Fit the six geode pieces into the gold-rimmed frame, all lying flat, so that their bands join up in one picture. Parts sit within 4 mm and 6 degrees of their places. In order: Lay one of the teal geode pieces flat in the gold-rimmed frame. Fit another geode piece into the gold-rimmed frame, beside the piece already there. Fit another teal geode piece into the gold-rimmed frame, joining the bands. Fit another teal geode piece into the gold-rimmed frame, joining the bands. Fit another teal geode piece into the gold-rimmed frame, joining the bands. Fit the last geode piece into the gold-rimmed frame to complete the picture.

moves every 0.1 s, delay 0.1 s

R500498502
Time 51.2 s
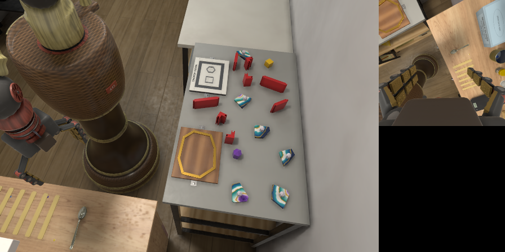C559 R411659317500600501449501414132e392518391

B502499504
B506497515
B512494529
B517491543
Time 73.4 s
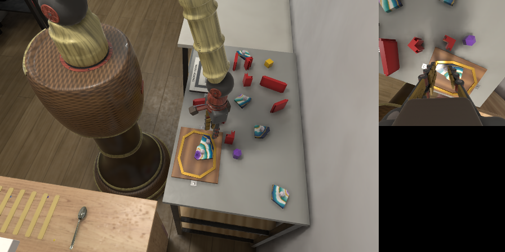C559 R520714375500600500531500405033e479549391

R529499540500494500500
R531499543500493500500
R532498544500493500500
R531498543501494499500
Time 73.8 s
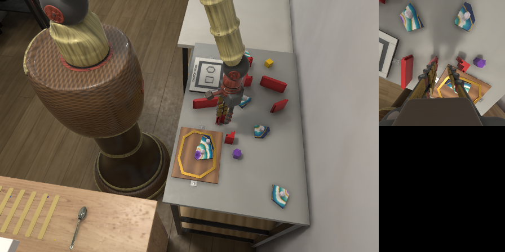C559 R532714391499600499539500408033e484551400

R531498543501494499500
R531498542501493499500
R531498541501493499500
R530499539501494500500
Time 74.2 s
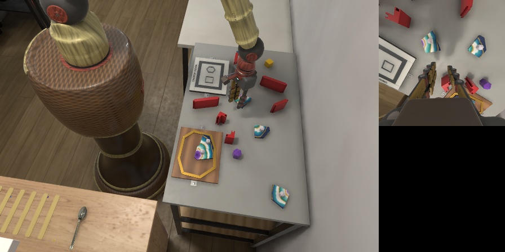C559 R546714409499600499548500412033e490554412

R526499534501495500500
R520500528501496499500
R513502518501497499500
R507505510
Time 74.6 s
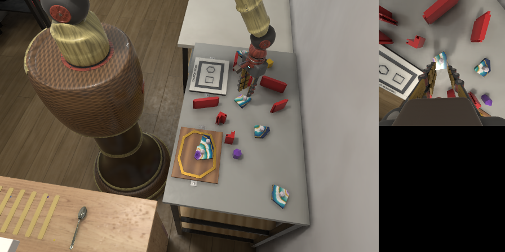C559 R557714423499600500554500416033e495559421

R503506503
R501504500
hold
hold
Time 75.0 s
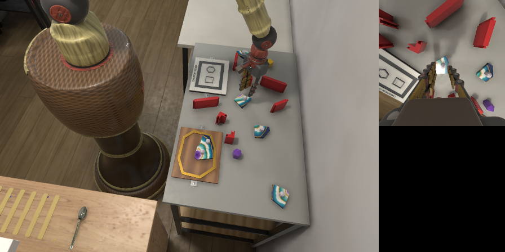C559 R558717425499600500555500416033e496562423

hold
hold
hold
R499499497
hold
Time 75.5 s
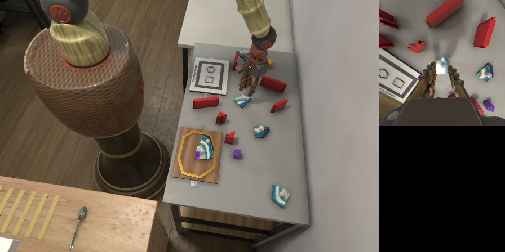C559 R558717425500600500555500416033e496562423

hold
hold
R499502499
R498507498
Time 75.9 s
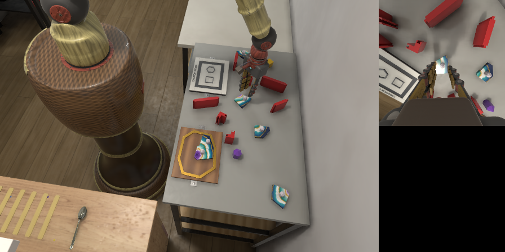C559 R558718425500600500555500416033e497563422

R498513497
R499516496
R498516497
R499513499500500499467
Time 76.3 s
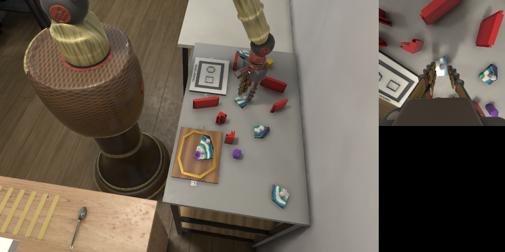C559 R558725424499600500555501416033e499568422

R498509499
R498504499
R499500499500500500500
hold
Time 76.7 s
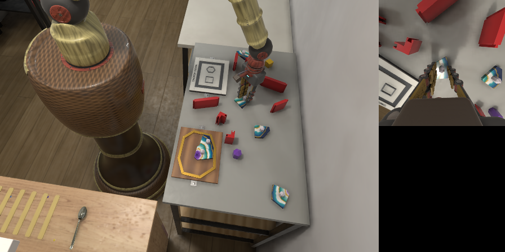C559 R558728424500600500555500416023e500570422

hold
hold
hold
hold
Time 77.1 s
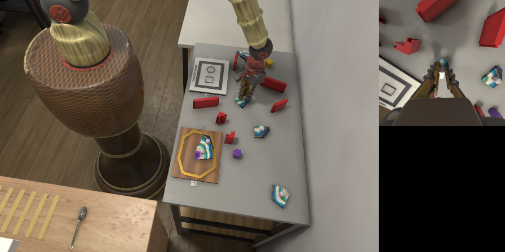C559 R558728424500600500555500416015e500570422

R499495499
R499489499
R499477499
R498467498500501500500
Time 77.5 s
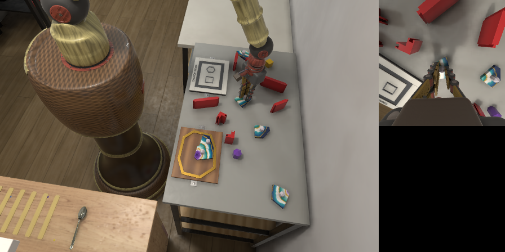C559 R558725424500600500555500416015e499569422

R495464495500505500500
R490468491500509501500
R484479484500516500500
R478489477500524500500
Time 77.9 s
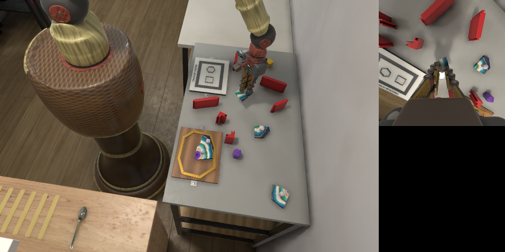C559 R554711420500600500542500409015e492556420

R472496471500530500500
R469497468500534500500
R467499467500536501500
R467499467500536501500
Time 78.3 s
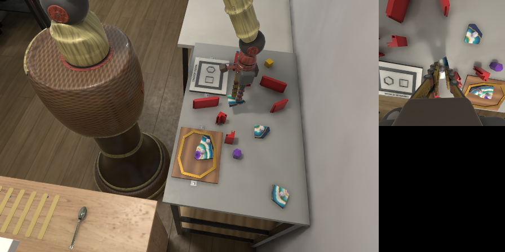C559 R543710409500600500501500400015e488552414

R467499467500536500500
R467498466500537500500
R466498466500537500500
R466499467500536501500
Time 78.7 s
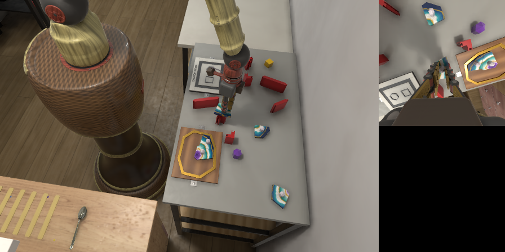C559 R528710393500600501443501418015e481547402

R467498467499536501500
R467498467499536501500
R467498467499536500500
R467499468500536500500
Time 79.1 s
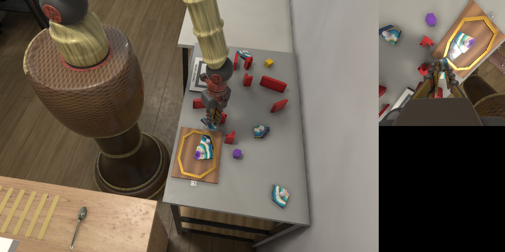C559 R514710379500600500409500459015e475545393

R467499468500536500500
R467499468499536501500
R469498470499534501500
R472499472499531500500
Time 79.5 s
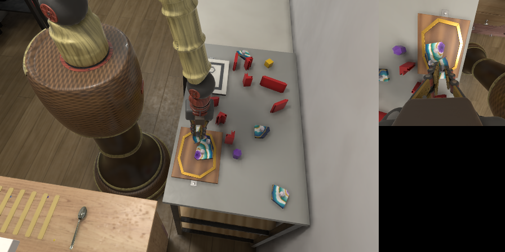C559 R502710367500600501400500505015e469543385

R478502479499524500500
R483507486499517501500
R491513492499510501500
R496518497500504500500
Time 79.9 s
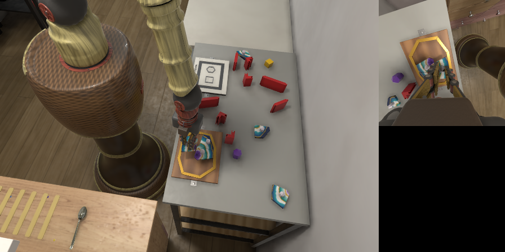C559 R493714358499600500408499538015e466546377

R499519500500501500500
R499516501
R499509501
R498503501
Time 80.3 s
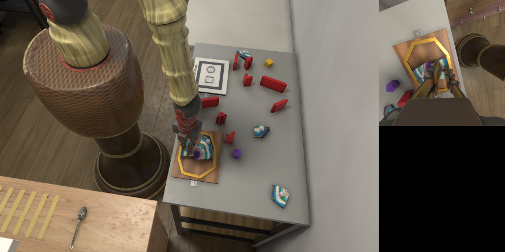C559 R493721357499600500408499539015e469552374

R499500501
R499499501
hold
hold
hold
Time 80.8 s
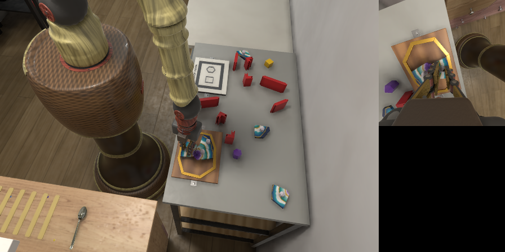C559 R493722357499600500408499539015e469552374

hold
R499498503
hold
hold
hold
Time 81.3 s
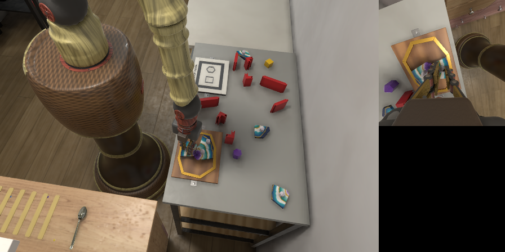C559 R493722358499600500408499539015e469552375

R499500501
R499501501
R499502502
R499502501
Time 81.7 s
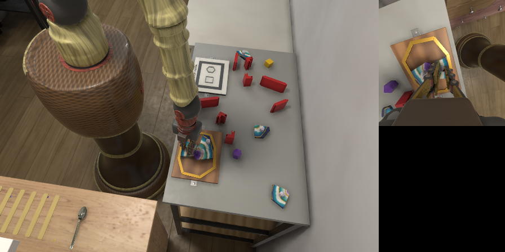C559 R493722358499600500408499539015e469552374

R499502501
R500502500
R500502501
R500502501
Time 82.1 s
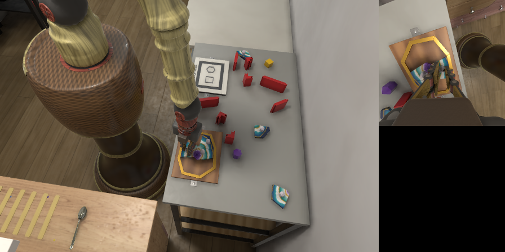C559 R493724358499600500408499539015e470554374

R499502500
R498502500500501499518
hold
hold
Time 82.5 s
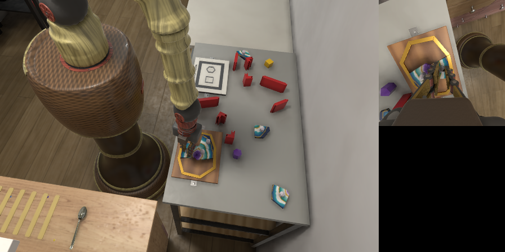C559 R493726358500600500408500540015e471555373

hold
hold
hold
hold
hold
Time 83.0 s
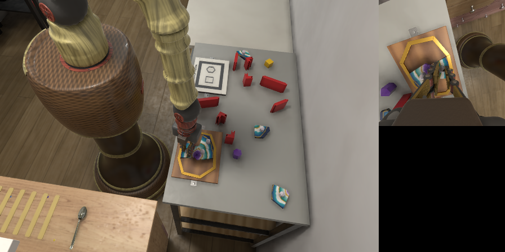C559 R493726358500600500408500540017e471555373

hold
hold
hold
hold
R499495501
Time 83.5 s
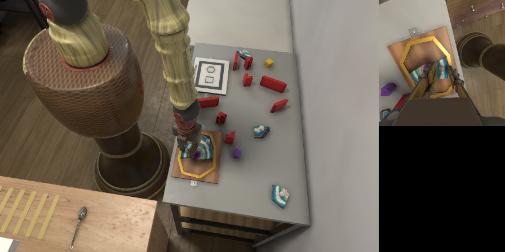C559 R493726358500600500408500540033e471555373

R500490501
R502480501
R504473503
R512474506
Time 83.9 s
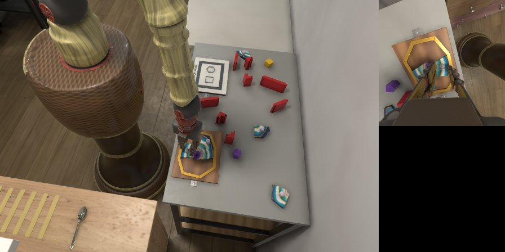C559 R494719358500600500408500540033e468549376

R521481509
R533489511500501501500
R541496514
R546499516500501500500
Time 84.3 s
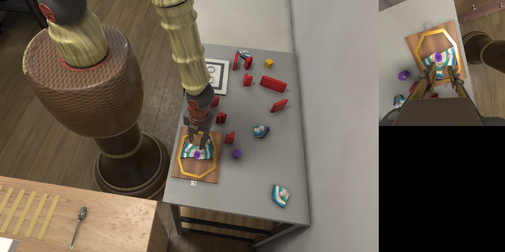C559 R508714362499600500409499540033e473548382

R548498518500502499500
R549497518
R549497518500502499500
R548499518
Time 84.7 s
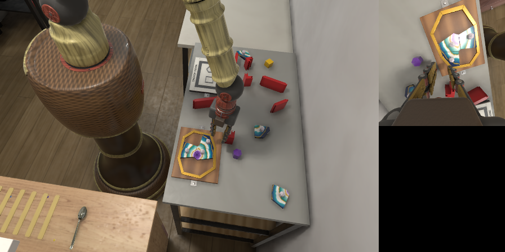C559 R529714370499600500410499543033e482553389

R549499517500501499500
R549498517501501499500
R549498517501502499500
R548498517500502499500
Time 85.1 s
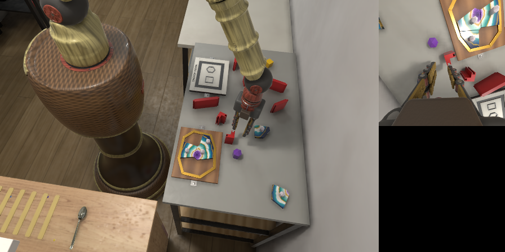C559 R548714376499600500410499544033e489558393

R545498517
R539498514500501499500
R531499511
R520503507
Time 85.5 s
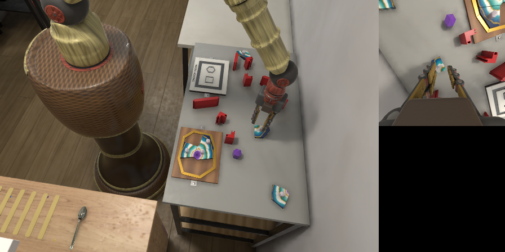C559 R567714382499600500411499546033e497566398

R511506504
R504506502
R501503501
R499501500
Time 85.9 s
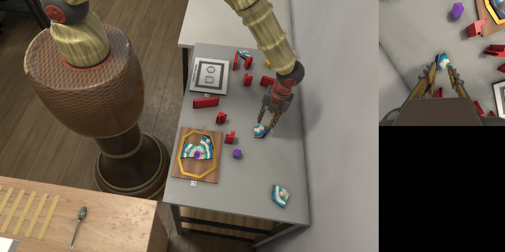C559 R572717384499600500411499546033e500571399

hold
hold
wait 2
R498502500
R498507500
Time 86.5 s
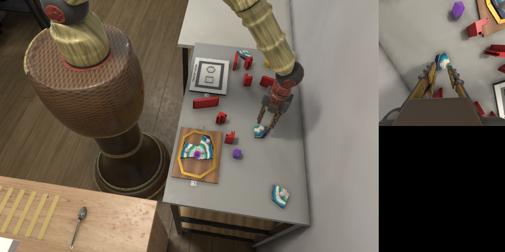C559 R572717384500600500411500546033e500571399

R498513499500501500500
R499516499
R499515499
R498513500500500499467
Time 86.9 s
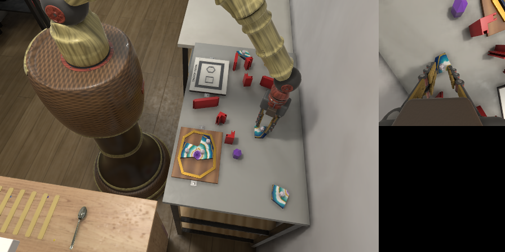C559 R572724384499600500412499547033e502576399

R499508500
R498504500
R499501500
hold
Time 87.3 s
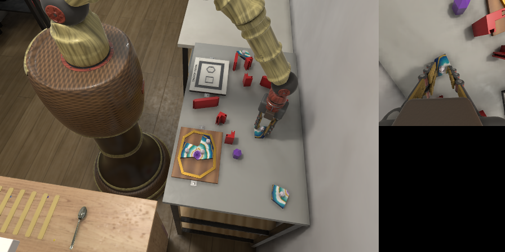C559 R571728383500600500412500547029e503579398

hold
hold
hold
hold
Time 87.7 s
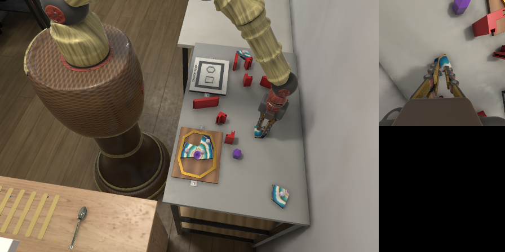C559 R571728383500600500412500547015e503579398

R499494501
R499488501
R499476500500499500500
R497467500500498501500
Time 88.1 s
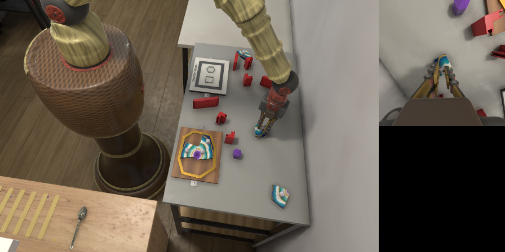C559 R572725384500600500412500547014e502578398

R494463499500495501500
R490469499500490500500
R483480498500481500500
R477491497500474501500
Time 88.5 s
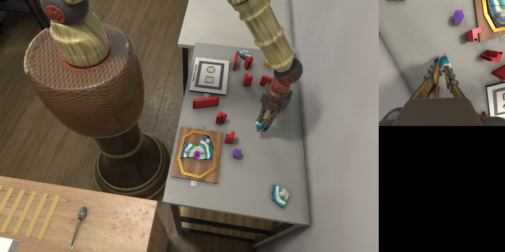C559 R569712383500600500407500536014e498567399

R472497496500469501500
R469498496500465501500
R468498496500463500500
R467498495500463500500
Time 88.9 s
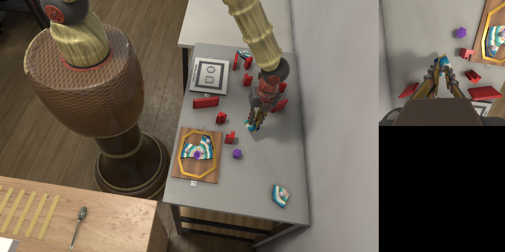C559 R557711381500600500401500489014e493560398

R467498495500463501500
R467498496500462501500
R468499496500462501500
R467499495500463501500
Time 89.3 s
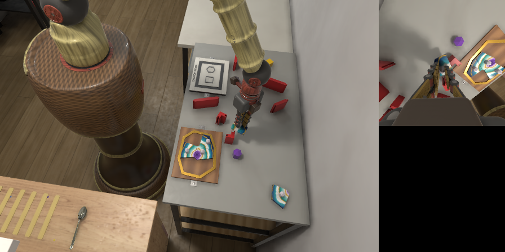C559 R543711379500600500422500438014e487554396

R468498495500463500500
R467498496500462500500
R467498496499462501500
R467499496499463501500
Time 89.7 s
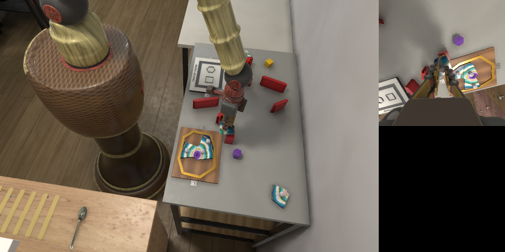C559 R529711377500600500466501406014e481550393

R468498495500463500500
R468498495500462500500
R468498496500462501500
R468499496500463501500
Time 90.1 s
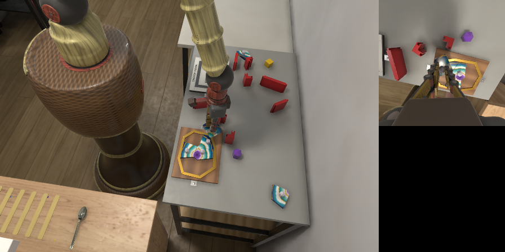C559 R516711375500600500521500402014e476546391

R469499496500465500500
R471499496499468500500
R477501497499474500500
R483507499500480501500
